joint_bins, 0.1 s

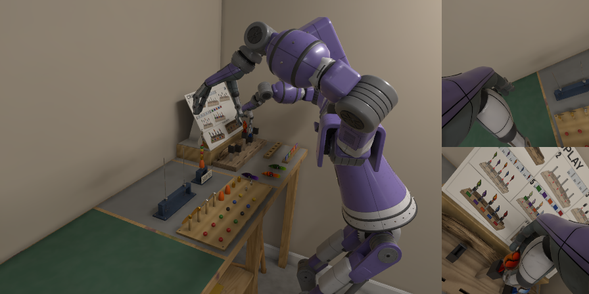R joints 134 90 -105 113 61 -71 39, 461 -464 176, -5 -16 -99, 97 -26 0, 36, tips 15 22 125, 24 72 126, 7 72 125, -10 40 66. L joints 23 126 36 101 116 -77 31, 433 298 463, 0 0 -100, -100 0 0, 96, tips 15 12 123, 21 -106 124, 4 -106 125, -13 -107 122. Torso joints 444. Base. Camera 249 1140 711, 19 -90 -38, -98 -22 3

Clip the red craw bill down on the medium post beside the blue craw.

128 128 128 128 128 128 128 69 128 130 128 128 126 128 128 126 128 128 128 128 128 128 128 128 128 128 128 255 128 128 128 128 128 128 128 128 128 128 128 128 128 128 128 128
